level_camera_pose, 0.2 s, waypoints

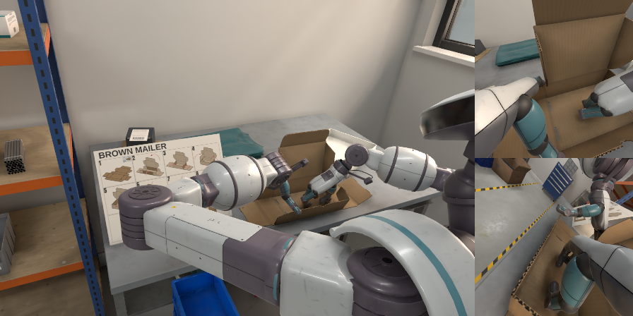R 348 799 1039, -9 98 19, -93 -1 -36, 20, tips 23 30 131, 25 88 132, 9 54 89. L 220 755 987, 44 90 0, 36 -18 -92, 119, tips 22 44 130, 30 -160 130, 6 -160 131. Base. Camera 800, 3 51 86, 100 -6 0
R587700510491598519407499464020t500500500i500500500m500500500 L555689497544590500536482408119t500500500i500500500m500500500 B500500500

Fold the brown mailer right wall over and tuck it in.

R588703510492598519407500464024t501497502i500501503 L555692497541591508537492407119t500500501i500501501
